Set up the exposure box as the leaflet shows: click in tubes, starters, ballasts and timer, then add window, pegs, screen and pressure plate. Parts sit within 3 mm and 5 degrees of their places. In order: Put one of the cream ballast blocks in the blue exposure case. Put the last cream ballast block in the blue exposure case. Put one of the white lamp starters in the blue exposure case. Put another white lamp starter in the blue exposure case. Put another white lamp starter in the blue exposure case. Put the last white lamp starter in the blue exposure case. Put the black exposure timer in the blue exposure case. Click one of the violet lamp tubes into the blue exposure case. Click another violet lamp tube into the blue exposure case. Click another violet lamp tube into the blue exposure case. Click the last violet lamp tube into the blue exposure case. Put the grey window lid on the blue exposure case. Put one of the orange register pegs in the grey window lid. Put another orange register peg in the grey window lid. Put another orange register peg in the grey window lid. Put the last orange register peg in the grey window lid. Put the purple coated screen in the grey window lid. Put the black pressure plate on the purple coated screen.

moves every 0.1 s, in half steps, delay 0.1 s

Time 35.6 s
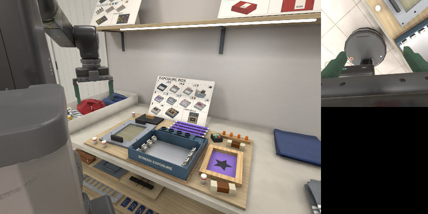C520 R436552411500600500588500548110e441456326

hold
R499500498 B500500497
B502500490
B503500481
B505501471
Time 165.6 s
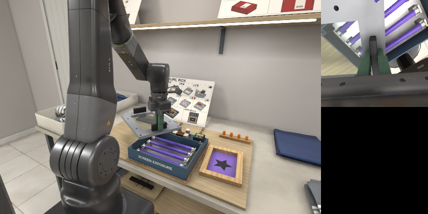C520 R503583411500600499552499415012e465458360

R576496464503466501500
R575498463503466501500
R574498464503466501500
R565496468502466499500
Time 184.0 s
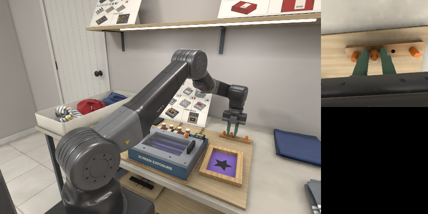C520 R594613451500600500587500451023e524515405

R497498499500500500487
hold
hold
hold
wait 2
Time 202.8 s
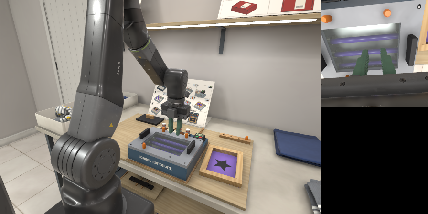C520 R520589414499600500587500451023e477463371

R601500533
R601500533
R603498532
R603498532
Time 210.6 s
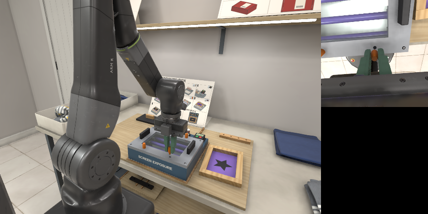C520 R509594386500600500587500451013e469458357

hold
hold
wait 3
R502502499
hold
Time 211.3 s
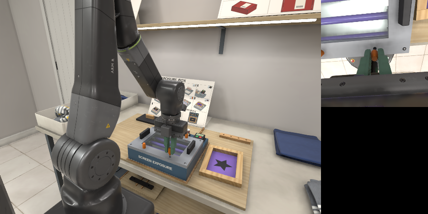C520 R509594387500600500587500451013e469458357

hold
hold
R500504500
R500508500
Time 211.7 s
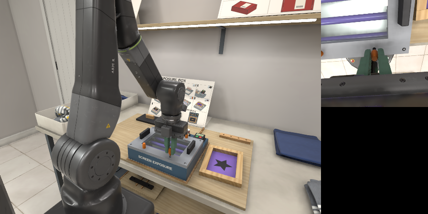C520 R509595386500600500587500451013e470458358

R500510500
R499512498
R499512498
R500510500
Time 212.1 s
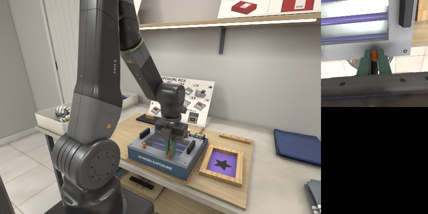C520 R509598386500600500587500451013e471459360

R500508500
R499508498
hold
hold
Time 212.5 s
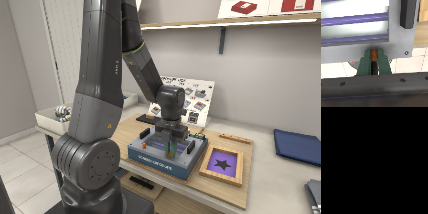C520 R509599386500600500587500451013e472459362

R500502500500500500510
R500500500
hold
hold
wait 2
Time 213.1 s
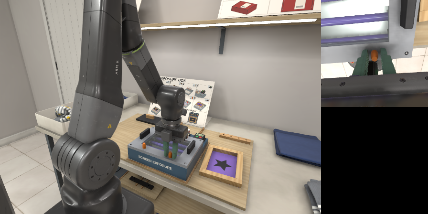C520 R509599386500600500587500451023e472459362

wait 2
R499490498
R500478500
R504462500
R512450500500500500509
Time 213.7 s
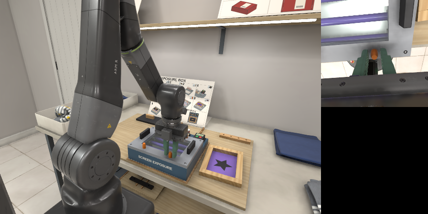C520 R509596387500600500587500451023e470458357

R533458502
R558476505500498500500
R582492507
R597498506500498500500
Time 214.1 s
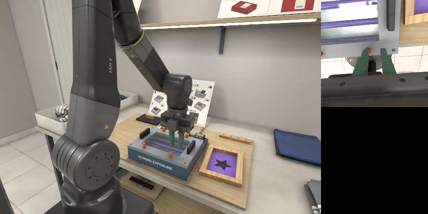C520 R519589387500600500587500452032e472458356

R604500506500498500500
R604502506499496498500
R603506509499496498500
R602514507499496498500
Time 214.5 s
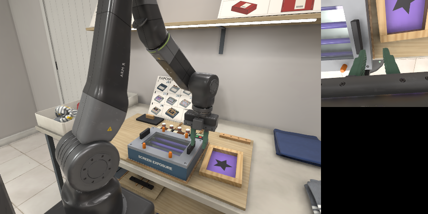C520 R541589389500600500589500454032e487463363

R597530506500496500500
R592546506
R588556506501498497500
R584558506
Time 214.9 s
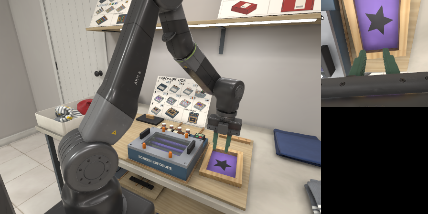C520 R562597390499600500590501456032e504472370

R576556506499498498500
R565552505
R543536503
R522516502
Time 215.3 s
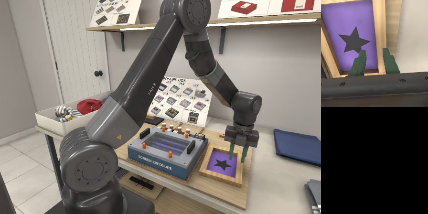C520 R578609391499600499590500457032e518483374

R506504499
hold
hold
hold
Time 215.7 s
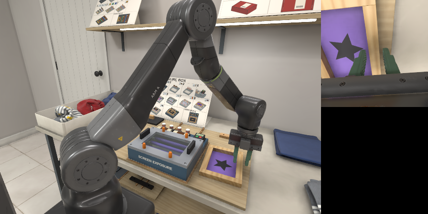C520 R580610391500600500590500457032e519484374

hold
hold
R496496500
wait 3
R496504497502498499500
R496510497
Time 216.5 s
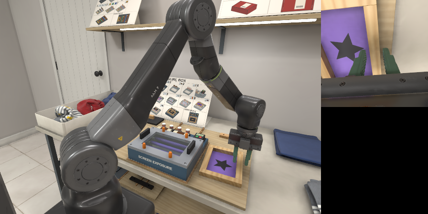C520 R580610391500600500590500457032e519484374

R497520499
R498528501
R497524499
R497514499
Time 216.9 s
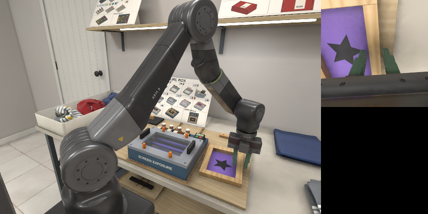C520 R580615391500600500590500457032e521486376

R497504499500500500500
R497500499
hold
R497498499500500500482
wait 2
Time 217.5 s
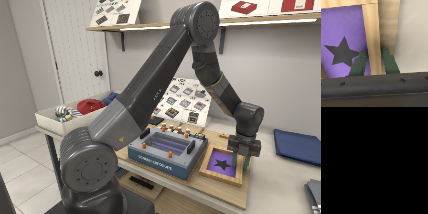C520 R579616391500600500590500457032e521487376

hold
hold
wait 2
R499498498500500500490
hold
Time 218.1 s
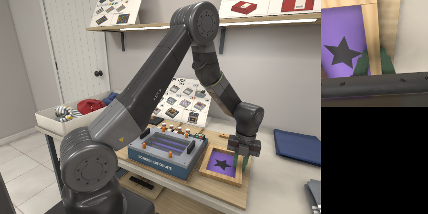C520 R579616391500600500590500457021e521487376

hold
hold
R497490499
R497478499
R497452499
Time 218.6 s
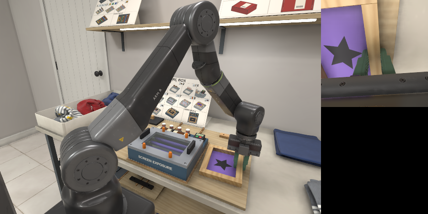C520 R580614391500600500590500457021e521486375

R497426502
R493410504500496500500
R483410507500490500500
R462416519500478500500
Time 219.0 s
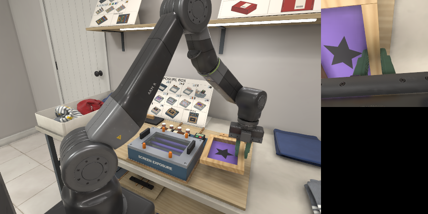C520 R578598392500600500592500461021e512477371

R437428531500464500500
R416454542500448500500
R405478548501438502500
R402492550501436502500
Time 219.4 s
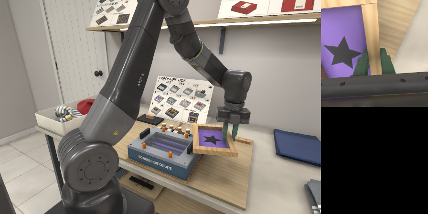C520 R562587401500600500600500496021e497469370

R400496551501436502500
R400498551501436502500
R399498549501436502500
R399498549500434500500
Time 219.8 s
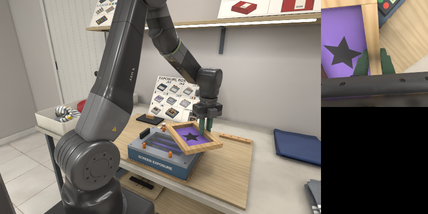C520 R541587412500600500590500543021e485465372

R402498550500434500500
R404498549501438502500
R411498545501444502500
R430500534501456502500
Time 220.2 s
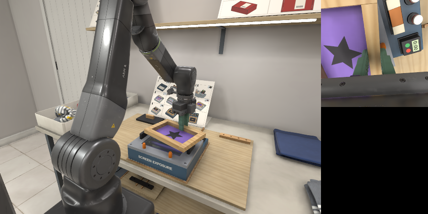C520 R521587422501600500561500579021e475463374

R451506523501470502500
R476510511501484502500
R490512503
R499508498
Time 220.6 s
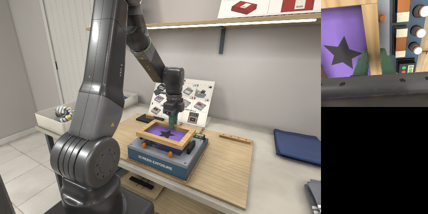C520 R514589426500600501549500587021e473464376

hold
hold
R499498498
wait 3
R502500499
hold
hold
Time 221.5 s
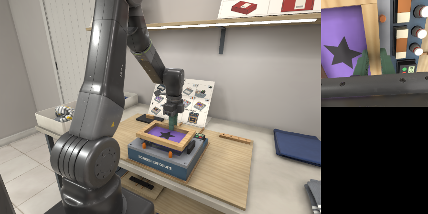C520 R514590426500600501549500587021e474464377

hold
R499500498
R499504498497500499500
R499510498
R499516498
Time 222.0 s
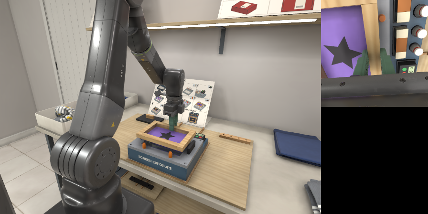C520 R514591426500600500549500587021e474465378

R499520498
R499522498
R499520498
R499516498
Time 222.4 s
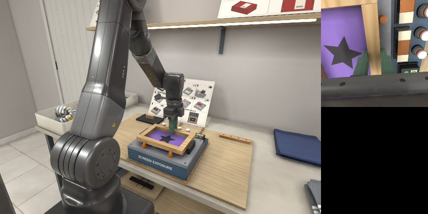C520 R514596426500600499549500587021e475466381

R499512498
R499510498
hold
hold
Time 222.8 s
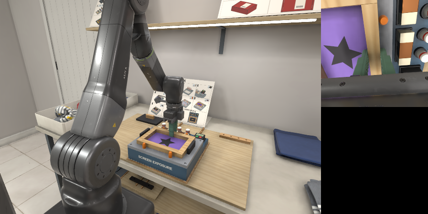C520 R514598426500600499549500587021e476467383

R499500498500500500510
R499500498500500500509
hold
hold
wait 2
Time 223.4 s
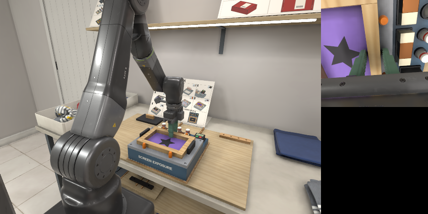C520 R514599426500600499549500587030e476467383

hold
hold
R499488498
R498476501
R496464505
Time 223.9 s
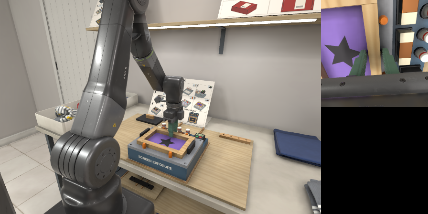C520 R514596426500600500549500587030e475466381

R493460513500500500496
R485470536
R475488562
R467498585
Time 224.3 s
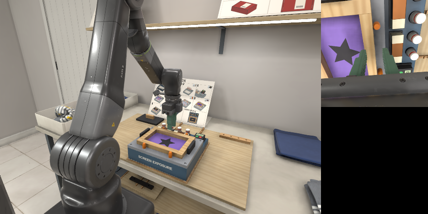C520 R511590434500600499549500587029e473466381

R462500597
R460500600
R460498600
R460498600503502501500
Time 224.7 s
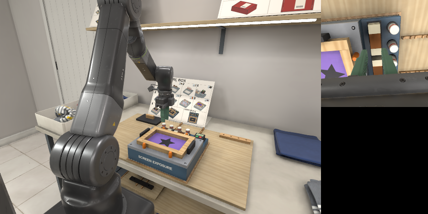C520 R503590456500600499549501587026e470472393

R460500600
R460500600
R460500600
R461502599500502500500
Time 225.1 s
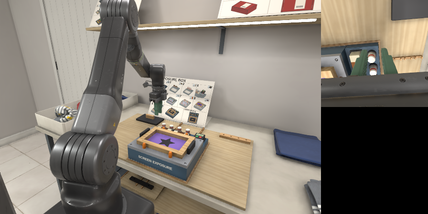C520 R494591478500600500550500587026e466480406

R461508599
R464524596
R465540590
R470550581
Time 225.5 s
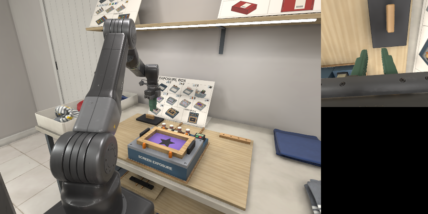C520 R486596499500600499551501586026e463494420

R473552567
R481538545
R489520522
R499506507
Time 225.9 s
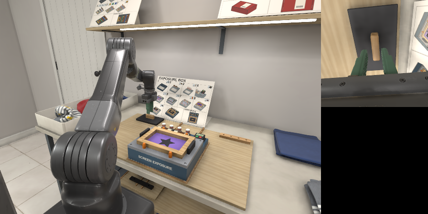C520 R482604510500600499551501586026e461506429

hold
hold
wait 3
R501496497
hold
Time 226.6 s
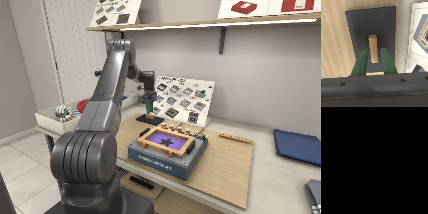C520 R482605510500600500551500586026e461506429

R503496496
hold
hold
hold
